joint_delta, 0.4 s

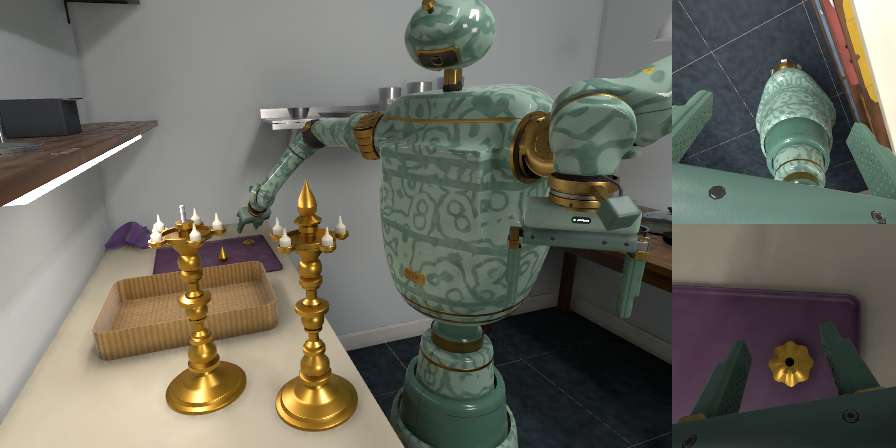R joints 73 96 -122 69 51 -36 -60, 188 -852 71, 4 -70 -71, -100 -6 1, 57. L joints 25 124 -21 144 134 -78 94, 257 365 284, -1 0 -100, 57 -82 0, 110. Torso joints 356. Base. Camera 741 592 523, -53 -80 -28, -83 56 -3

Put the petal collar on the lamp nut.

R501501434489287643577500 L499500501500500500500500 B500500500
